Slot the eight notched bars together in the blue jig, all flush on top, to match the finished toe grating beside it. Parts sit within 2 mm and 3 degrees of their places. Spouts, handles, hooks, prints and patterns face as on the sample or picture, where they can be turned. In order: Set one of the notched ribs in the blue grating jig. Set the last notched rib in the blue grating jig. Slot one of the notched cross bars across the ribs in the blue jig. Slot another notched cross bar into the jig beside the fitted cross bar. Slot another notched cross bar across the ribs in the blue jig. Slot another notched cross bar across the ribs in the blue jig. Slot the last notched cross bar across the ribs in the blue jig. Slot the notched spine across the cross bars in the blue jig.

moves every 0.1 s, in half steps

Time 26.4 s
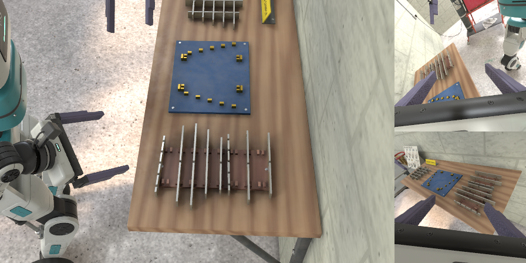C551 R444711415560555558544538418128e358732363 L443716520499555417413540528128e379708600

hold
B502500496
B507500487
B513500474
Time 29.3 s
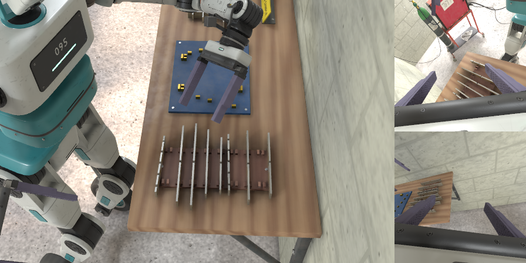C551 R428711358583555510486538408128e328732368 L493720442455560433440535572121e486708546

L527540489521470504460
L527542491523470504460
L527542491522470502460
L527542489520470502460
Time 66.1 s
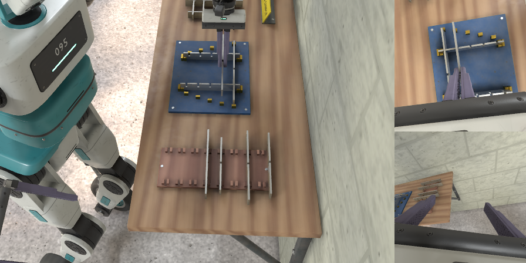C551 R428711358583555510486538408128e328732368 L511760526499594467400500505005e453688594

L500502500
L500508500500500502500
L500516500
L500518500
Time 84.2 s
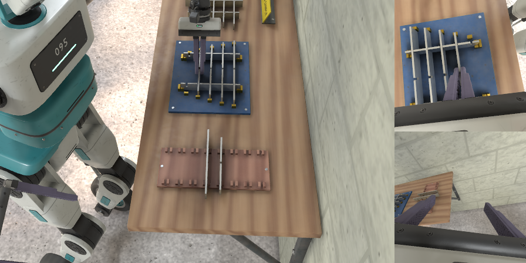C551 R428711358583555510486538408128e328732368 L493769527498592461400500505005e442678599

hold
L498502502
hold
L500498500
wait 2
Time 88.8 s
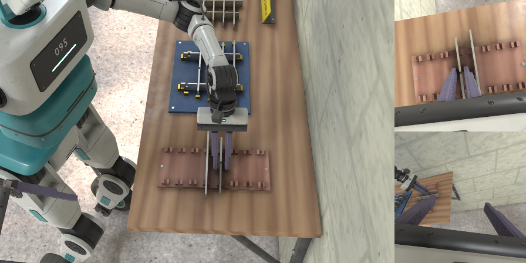C551 R428711358583555510486538408128e328732368 L507769435498593464400500505020e486714531

hold
hold
hold
L500500500
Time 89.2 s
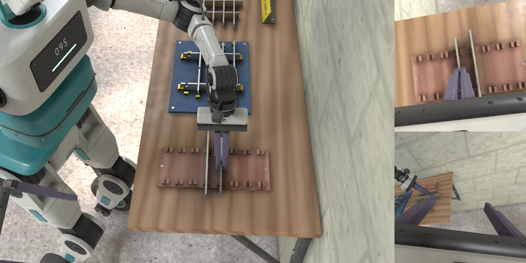C551 R428711358583555510486538408128e328732368 L507769436498593464400500505005e486714531

L500498500
L500482500
L500462502
L497442512
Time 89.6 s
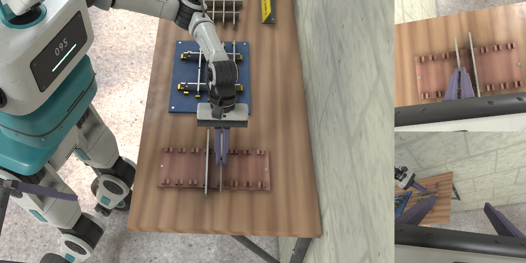C551 R428711358583555510486538408128e328732368 L507765436498593464400500505005e487713531

L491432529
L484442556
L479464585
L474482597
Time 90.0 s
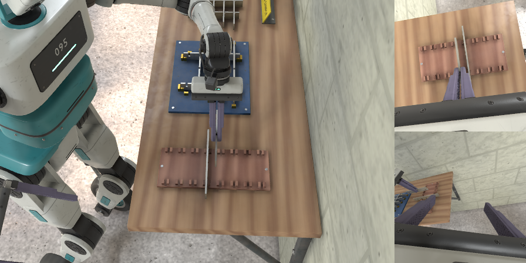C551 R428711358583555510486538408128e328732368 L503753451499593464400501505005e487708543

L473492600
L473498602500500502500
L471502602
L473502602
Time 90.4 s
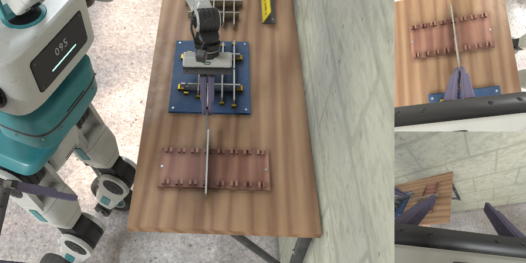C551 R428711358583555510486538408128e328732368 L497753473499593464400501505005e479705566

L473502602
L473502602
L473502602
L473502602
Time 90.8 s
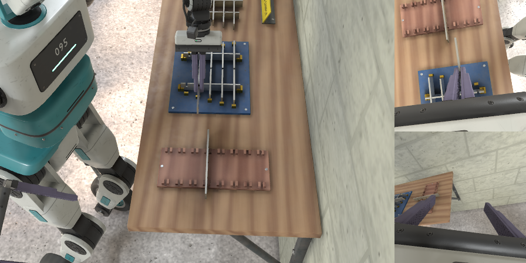C551 R428711358583555510486538408128e328732368 L491753496499593464400500505005e463696586

L473502602
L475504599
L475508599
L476514591
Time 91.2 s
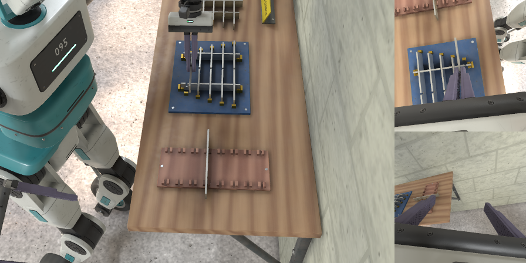C551 R428711358583555510486538408128e328732368 L486754515498593464400500505005e443678599

L480520577e439452513
L488524552
L495524529
L497514512
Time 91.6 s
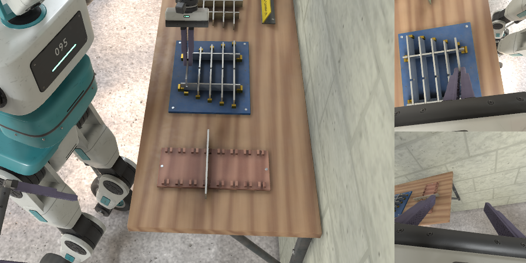C551 R428711358583555510486538408128e328732368 L483760528498593464400500505005e434671601

L498504504
hold
hold
L500504500
L498510500
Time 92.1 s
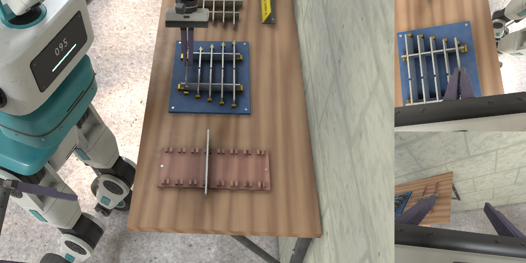C551 R428711358583555510486538408128e328732368 L483760528498593464400500505005e434671601

L498514500
L500518500
L500522500
L500522500
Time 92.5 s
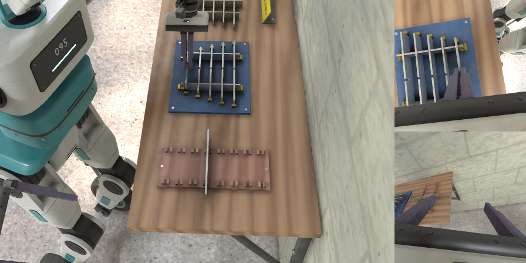C551 R428711358583555510486538408128e328732368 L483764528498593464400500505005e435672600

L500522500
L500522500
L500514500
hold
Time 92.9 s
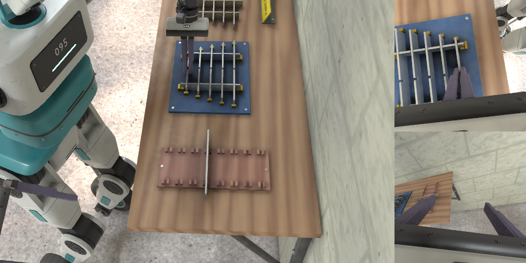C551 R428711358583555510486538408128e328732368 L483769528498593464400500505005e437673600

hold
L500500500
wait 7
L500500500500500500515
hold
hold
hold
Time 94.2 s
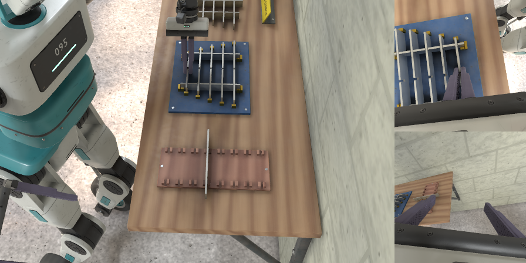C551 R428711358583555510486538408128e328732368 L483769528498593464400500505016e437673600

hold
hold
L500496500
L500478500
L500456498
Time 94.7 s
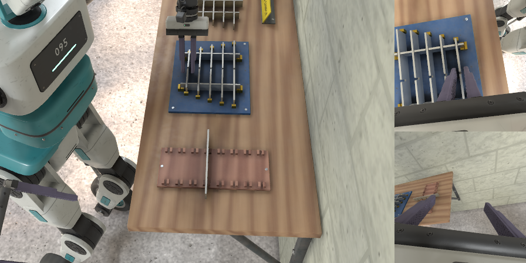C551 R428711358583555510486538408128e328732368 L483767528498593464400500505020e436672600

L502438484
L506434463502500500500
L511452434
L515474412
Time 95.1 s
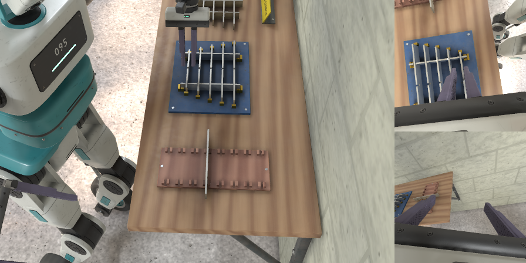C551 R428711358583555510486538408128e328732368 L485754520499594465400500505020e439675600

L515488402500500502500
L515494400502500500500
L515498398502500500500
L515500398
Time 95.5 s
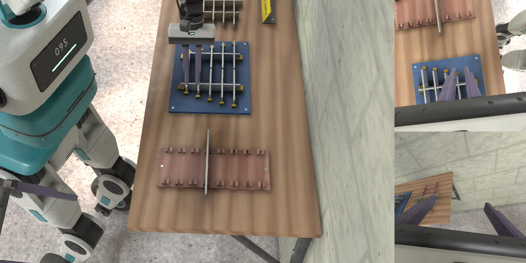C551 R428711358583555510486538408128e328732368 L488752498498594466400500505020e460694589

L515502400e581558415
L515502400
L515502400502500498500
L515502400
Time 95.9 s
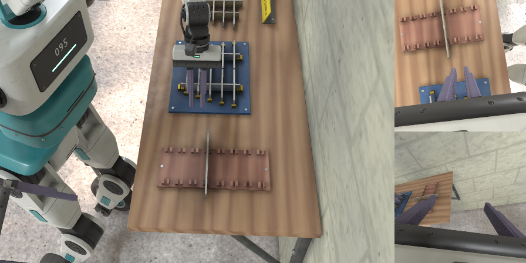C551 R428711358583555510486538408128e328732368 L491753475498594467400500505020e477706569

L515502400
L515502400500500500500
L515504400
L513506402502500498500
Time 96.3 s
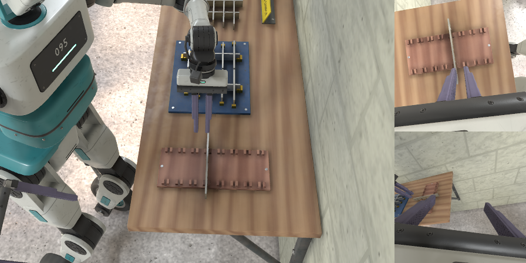C551 R428711358583555510486538408128e328732368 L495753453498595468400499505020e486710545

L512508408
L511512420
L510518445
L506520467
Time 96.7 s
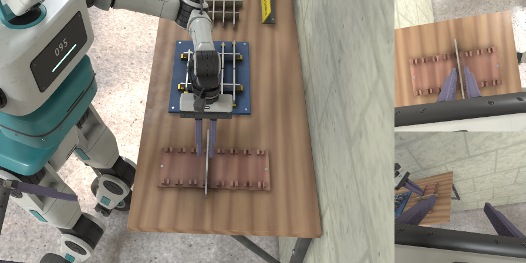C551 R428711358583555510486538408128e328732368 L497756435498595469400500505020e488710528

L504514485
hold
L500500500500500500500
hold
hold
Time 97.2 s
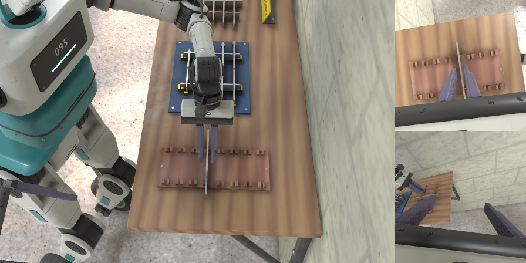C551 R428711358583555510486538408128e328732368 L497758433498595469400500505020e488711526

L500524500
L500546498
L500544500
L500532500
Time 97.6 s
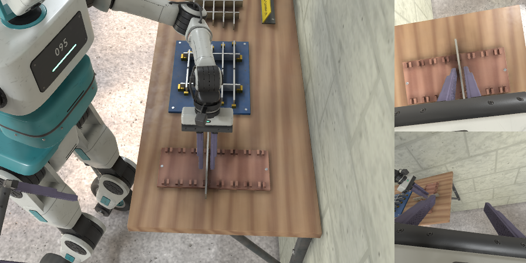C551 R428711358583555510486538408128e328732368 L497765433498595469400500505020e486714527

L500518500
hold
hold
L500498500500498500480
hold
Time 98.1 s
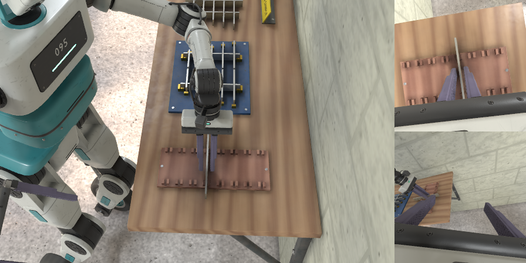C551 R428711358583555510486538408128e328732368 L497767433499595469400500505020e486715527

hold
hold
hold
hold
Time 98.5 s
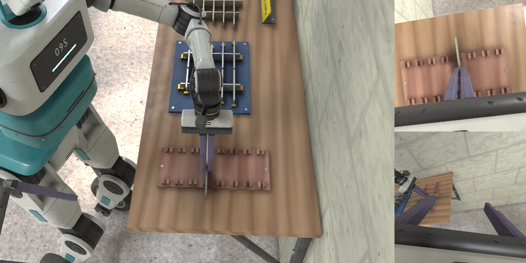C551 R428711358583555510486538408128e328732368 L497767433499595469400500504004e486715527

L500498500
L500484500
L500464502
L501444508500494500500
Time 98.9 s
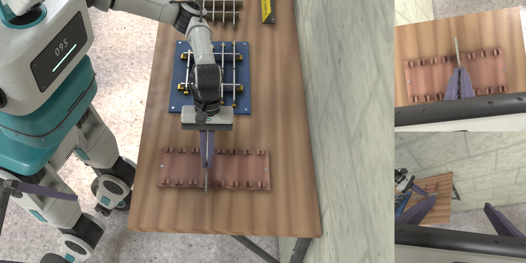C551 R428711358583555510486538408128e328732368 L497764433499595469400500504005e487714527

L502434520500488500500
L504446540500478500500
L509464559500468500500
L508478572500466500500
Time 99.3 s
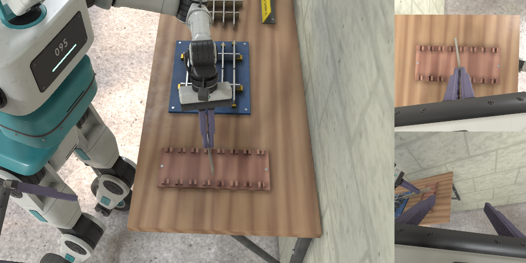C551 R428711358583555510486538408128e328732368 L499752444505595469401500484005e488709534

L508486574500466502500
L508494576500464502500
L508498576502464500500
L508498576502466500500
